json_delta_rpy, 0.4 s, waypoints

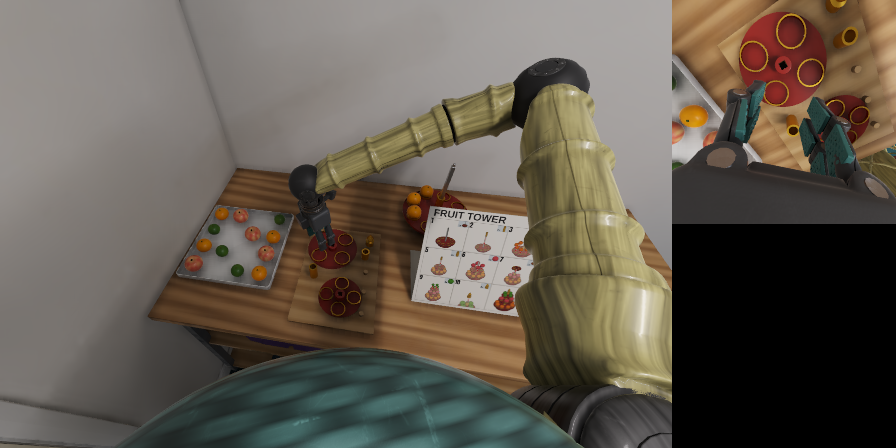R 650 -87 136, 7 -11 -99, -93 -37 -2, 55. Base. Head -13 50. Camera 126 -17 812, 63 -14 -76, -22 -98 0

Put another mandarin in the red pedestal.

{"arm": {"position": {"x": -13.8, "y": 140.2, "z": -31.1}, "rotation": {"roll": -4.7, "pitch": -1.6, "yaw": 16.4}}}
